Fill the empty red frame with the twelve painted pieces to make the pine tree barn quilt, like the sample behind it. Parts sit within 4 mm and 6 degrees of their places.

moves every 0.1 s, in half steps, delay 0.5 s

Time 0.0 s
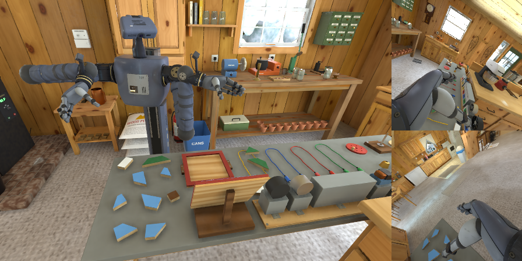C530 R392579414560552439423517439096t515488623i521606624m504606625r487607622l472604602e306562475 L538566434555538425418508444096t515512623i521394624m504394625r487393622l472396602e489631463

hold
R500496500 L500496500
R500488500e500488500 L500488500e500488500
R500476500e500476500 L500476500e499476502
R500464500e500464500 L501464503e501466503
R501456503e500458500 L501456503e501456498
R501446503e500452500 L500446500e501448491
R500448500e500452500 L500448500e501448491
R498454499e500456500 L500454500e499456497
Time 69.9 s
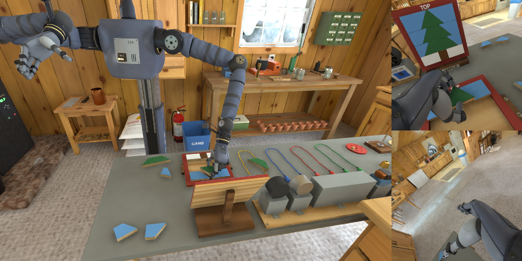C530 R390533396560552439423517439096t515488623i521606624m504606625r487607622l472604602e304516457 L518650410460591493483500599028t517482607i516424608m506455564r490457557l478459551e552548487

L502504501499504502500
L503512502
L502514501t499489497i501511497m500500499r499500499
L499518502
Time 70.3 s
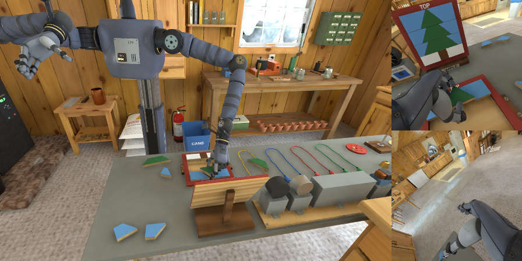C530 R390533396560552439423517438096t515488623i521606624m504606625r487607622l472604602e304516457 L518650409460591493483500599028t517482607i516424608m506455564r490457557l478459551e552548487

L498518499
L499514497
L499508497
L502502497
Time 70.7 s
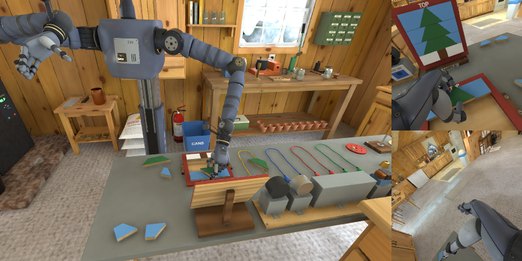C530 R390533396560552439423517438096t515488623i521606624m504606625r487607622l472604602e304516457 L518652410459591493485500599028t517482607i516424608m506455564r490457557l478459551e551551489

hold
hold
hold
hold
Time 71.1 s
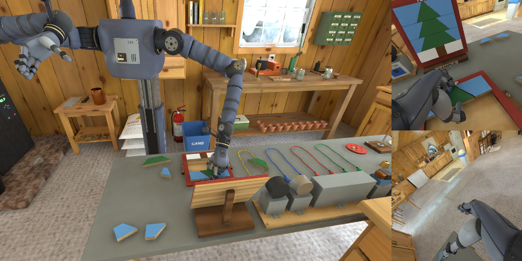C530 R390533396560552439423517439096t515488623i521606624m504606625r487607622l472604602e304516457 L518655410459591493485500599028t516482607i516424608m506455563r489457556l478459551e550555490

L499498497
L501498496
hold
Lt500490497i502510497
Li502509497
hold
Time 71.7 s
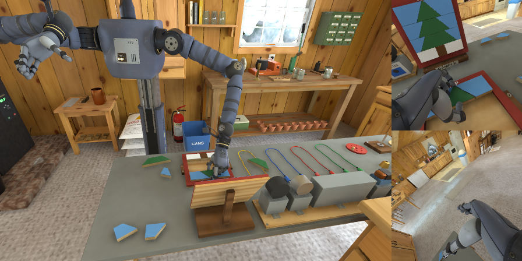C530 R390533396560552439423517439096t515488623i521606624m504606625r487607622l472604602e304516457 L518655409459591493485500599028t516482607i516424608m506455563r489457556l478459551e550556490

L501500498t500495499i501505499
Lt499500500i499500500
Lt499502500i499498500
Lt499503501i499496500
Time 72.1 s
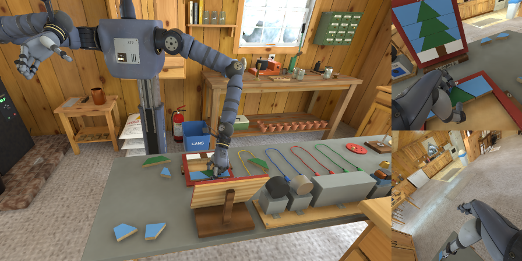C530 R390533396560552439423517438096t515488623i521606624m504606625r487607622l472604602e304516457 L518655409459591494485500599028t516482608i516424608m506455563r489457556l478459551e550556490

L498494499t499504503i499495503
L497486501500502500500m500501502r500501502l500500502
L492472504500512500500t500501501m500501506
L477458509500530500500m500502507r500502506l501502505e509476504
L460458514500552500500m500501507r500501504l501501503
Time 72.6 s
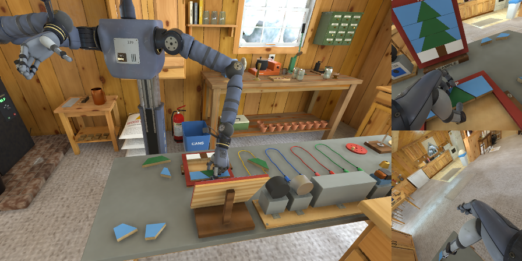C530 R390533396560552439423517438096t515488623i521606624m504606625r487607622l472604602e304516457 L519655409459591493485501599029t516484608i516424608m506455563r489457556l478459551e550556490

L444472516500570500500m500500505l501502504
L435490519500580500500m500499504r500500502l501501503
L432496520500586500500
L432498523500586500500r500500502l500500502
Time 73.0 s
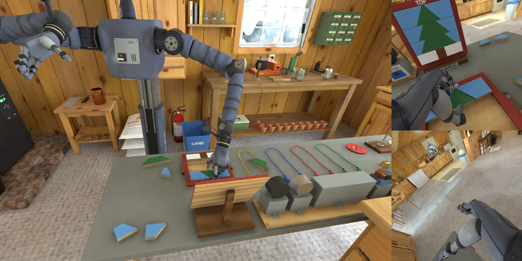C530 R390533396560552439423517439096t515488623i521606624m504606625r487607622l472604602e304516457 L518652409459591494488501599035t515487610i515419611m506456565r490458558l478459553e551553490

L431500524500586500500r500500502
L430500523501586498500r500500502
L429500525501586498500
L429498525500584500500
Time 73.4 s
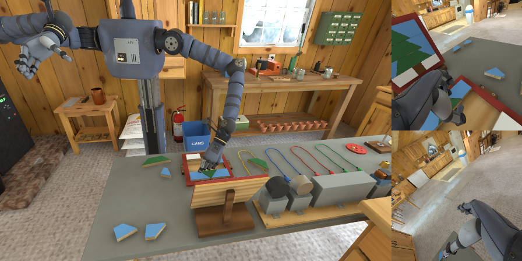C530 R390533396560552439423517439096t515488623i521606624m504606625r487607622l472604602e304516457 L509646413461591510527501596034t516487610i515419611m506457572r490459562l478461557e550554489

L430498526500584500500
L429498528498586499500
L429500528498586499500
L429500528500586500500
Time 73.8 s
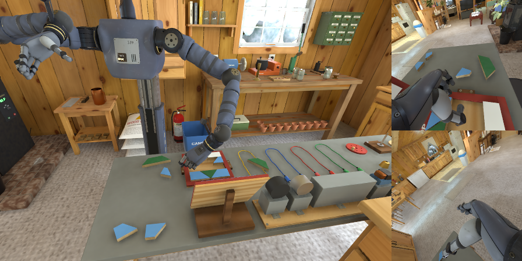C530 R390533396560552439423517439096t515488623i521606624m504606625r487607622l472604602e304516457 L493646419478592533584501555034t516487610i515419611m506457574r490459565l478461559e544564479

L428498529500584500500
L430500530500584500500
L430504530500584500500
L435514529499580502500
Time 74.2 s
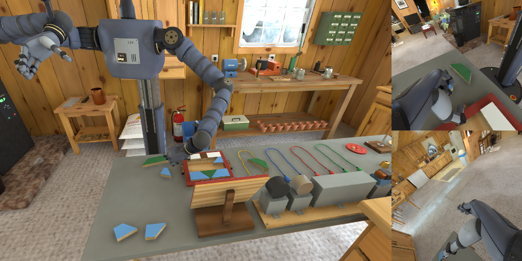C530 R390533396560552439423517439096t515488623i521606624m504606625r487607622l472604602e304516457 L481646424498592539600500503034t516487610i515419611m506456574r490459565l478461559e533571466

L445528526499570502500
L461534520500550500500
L479526510500526500500
L493514503
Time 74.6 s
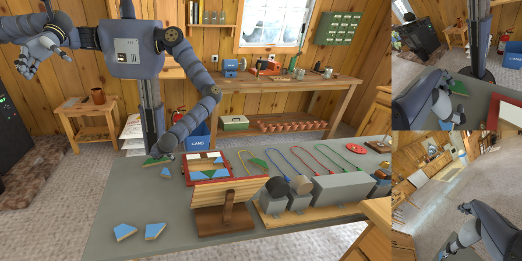C530 R390533396560552439423517439096t515488623i521606624m504606625r487607622l472604602e304516457 L465646430524592529578500437034t516487610i515419611m506456574r490459565l478461559e518577453

L499506502
L499502502500500500500
hold
hold
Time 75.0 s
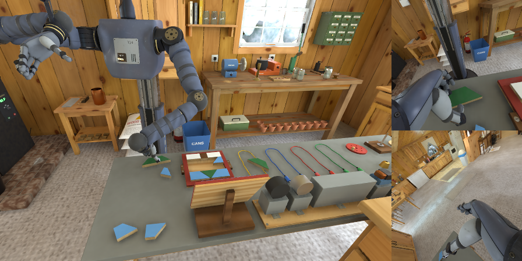C530 R389533396560552439423517439096t515488623i521606624m504606625r487607622l472604602e304516457 L454650435534593515540500408034t516487610i515419611m506456574r490459565l478461559e502581446

hold
hold
hold
hold
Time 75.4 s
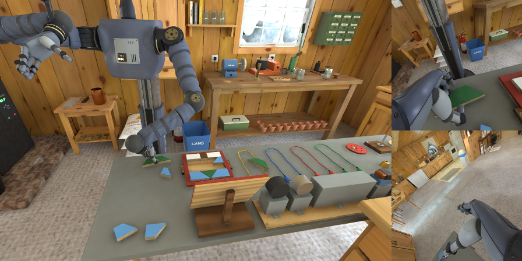C530 R390533396560552439423517438096t515488623i521606624m504606625r487607622l472604602e304516457 L453653435535593512533500406034t516487610i515419611m506456574r490459565l478461559e500581446

hold
hold
hold
L501510503
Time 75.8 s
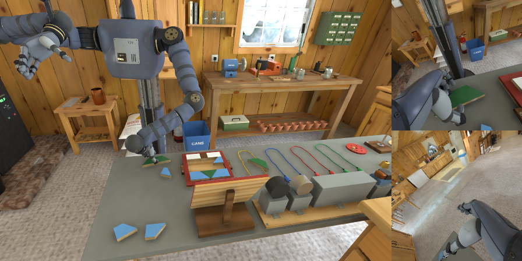C530 R389533396560552439423517439096t515488623i521606624m504606625r487607622l472604602e304516457 L453653435536593512533500406034t516487610i515419611m506456574r490459565l478461559e500581446

L501518503
L500520500
L500516500
L500510500
hold
L500500500
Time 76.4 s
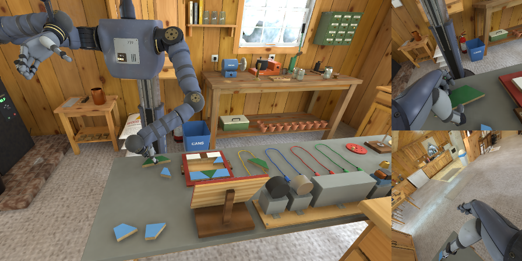C530 R390533396560552439423517439096t515488623i521606624m504606625r487607622l472604602e304516457 L453653435535593512533500406034t516487610i515419611m506456574r490459565l478461559e500582446

hold
Lt500496497i501504497
Li501505497
Lt500496497
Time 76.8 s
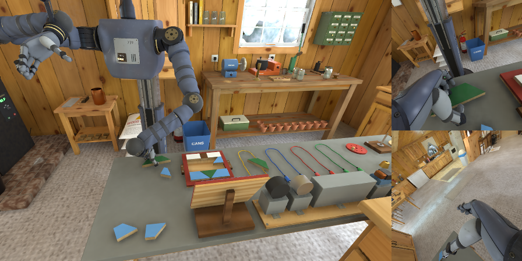C530 R390533396560552439423517439096t515488623i521606624m504606625r487607622l472604602e304516457 L453657436536593512534500406034t516487610i515419611m506456574r490459565l478461559e498583447

Lt501497499i501503499
Lt500497499i500501499
Lt501494499i501506498m500500499l501500499
Lt500498500i500503500m500500501l501500500
Lt500497499i500505499m500500499
Lt501489497i502511496m500500497r500500498l500499498
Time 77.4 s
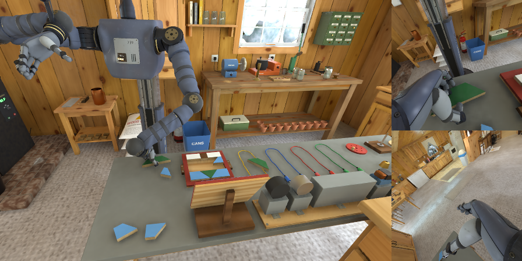C530 R390533396560552439423517439096t515488623i521606624m504606625r487607622l472604602e304516457 L453657436535593512533500406027t516482607i516424608m506456574r490459565l478461559e498583447

Lt501482494i503516493r500500497l501500497
L500498500t501483495m500500497l501500497
L500490500i502516494m500500497r500500497l501499498
L502480501t501485495i502515495m500500497r500500497l500500498
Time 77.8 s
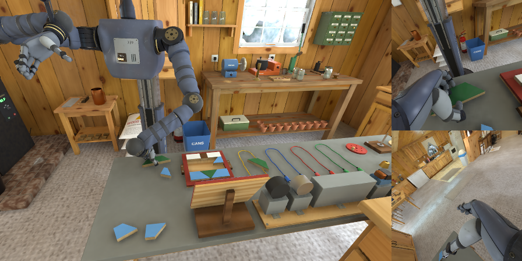C530 R390533396560552439423517439096t515488623i521606624m504606625r487607622l472604602e304516457 L453657436535593512533500406024t516480607i516426607m506457574r490459565l479461559e498583447

L504462501500496500500t501486495i502513495m500500497l500500498
L510448499500486500500t500488496i502512496m500500497r500499497l500500498
L525454495502464501500t500489496i502511496m500500497l500499498
L542472494502442501500t500490496i502510496m500500497r500499497l500499498
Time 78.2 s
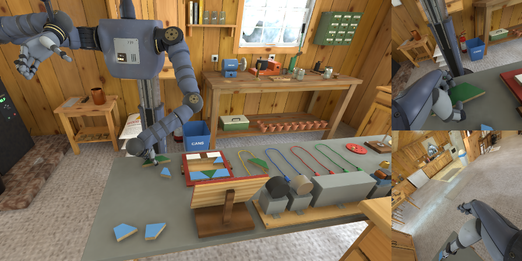C530 R390533396560552439423517439096t515488623i521606624m504606625r487607622l472604602e304516457 L453657436535593512533500406024t517480607i517426607m506456570r490459563l479461556e498583447

L557488494500426500500t500491497i501510497l500499498
L564496494500418500500i501509497m500499498r500499498e588486563
L564500494500416500500l500499499
L563502496500416500500m500499499r500499499
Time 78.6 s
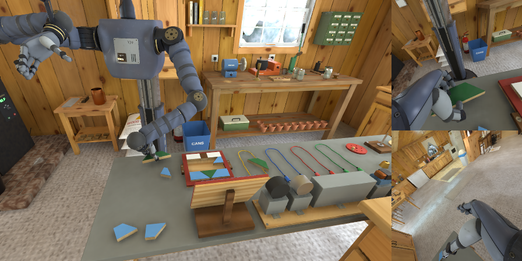C530 R389533396560552439423517438096t515488623i521606624m504606625r487607622l472604602e304516457 L454648435534593514540499408024t517480607i517426608m506456566r490459559l479460554e503580447

L564500494500416500500
L565500495500416500500
L564500497500416500500
L563500498500416500500
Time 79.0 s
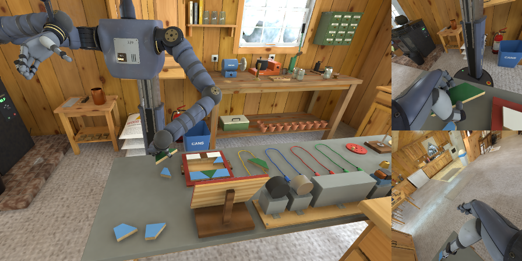C530 R390533395560552439423517438096t515488623i521606624m504606625r487607622l472604602e304516457 L465646435521593531582500443024t517480607i516426608m506456563r490458557l478459551e520577456

L563500498500416500500
L563500498500416500500
L562500500500416500500
L562500500498416499500
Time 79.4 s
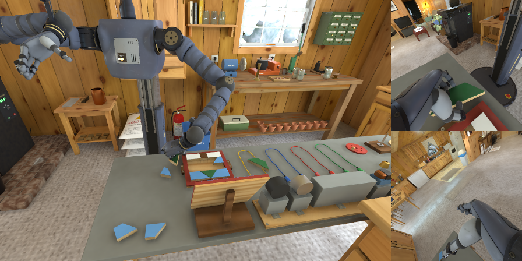C530 R390533396560552439423517438096t515488623i521606624m504606625r487607622l472604602e304516457 L478646434500593538600500502025t516480607i516426608m506455563r490457556l478458551e537570472

L558500500498420499500
L553500499497424501500
L550502500499428502500
L548504503501434498500
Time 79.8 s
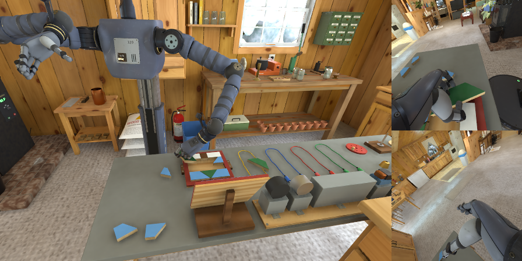C530 R390533396560552439423517438096t515488623i521606624m504606625r487607622l472604602e304516457 L491646433477592531580500560025t516480607i516426608m506455563r490457556l478458551e549556486

L544506505501438498500
L541512503500444500500
L534520503500454500500
L516518501500474500500
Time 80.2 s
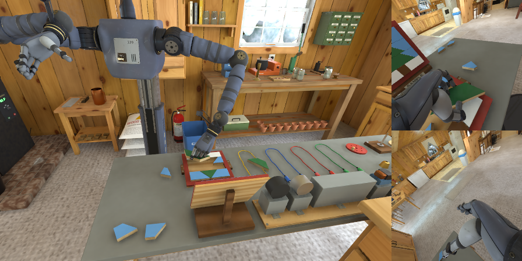C530 R390533396560552439423517438096t515488623i521606624m504606625r487607622l472604602e304516457 L502646432464593512534501594025t516480607i516426608m506455563r490457556l478458551e554544493

L504514501500490500500
hold
hold
hold
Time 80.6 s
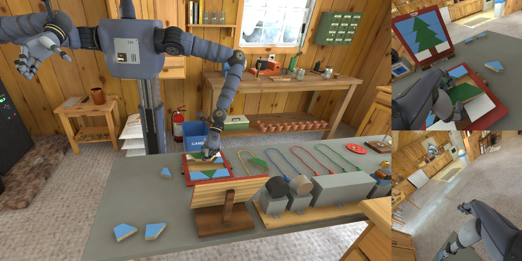C530 R390533396560552439423517438096t515488623i521606624m504606625r487607622l472604602e304516457 L512648432462593497491500600025t516480607i516426608m506455563r490457556l478458551e554545505

hold
hold
hold
L500500500
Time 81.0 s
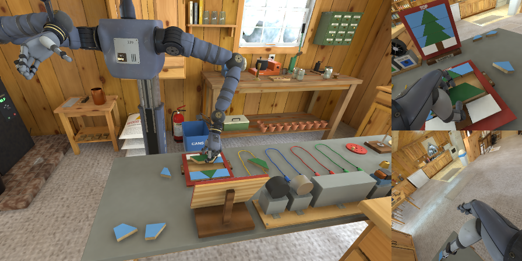C530 R390533395560552439423517439096t515488623i521606624m504606625r487607622l472604602e304516457 L513650432463593494483500599025t516480607i516426608m506455563r490457556l478458551e552549509

L502502501
L502508501
L499514502
L500514500
L500512500
L503510502
L504508505
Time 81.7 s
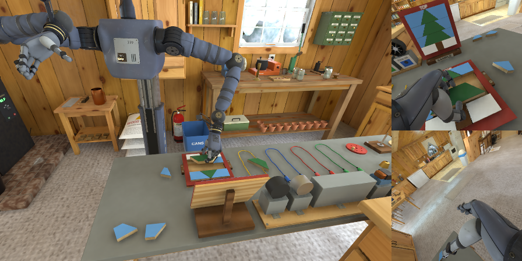C530 R390533396560552439423517438096t515488623i521606624m504606625r487607622l472604602e304515457 L513651432463593494483500599025t516480607i516426608m506455563r490457556l478458551e552549509

L504504505
hold
L503500502
hold
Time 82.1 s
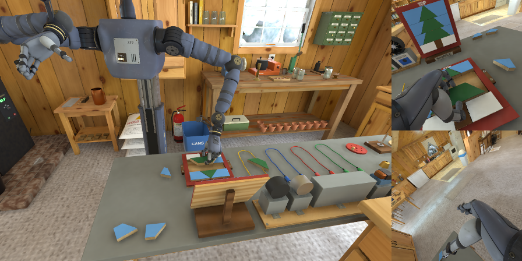C530 R390533396560552439423517439096t515488623i521606624m504606625r487607622l472604602e304515457 L513653432463593494483500599025t516480607i516426608m506455563r490457556l478458551e551552509

hold
hold
L499500502t500495499i501505498
Lt500501500i500501500
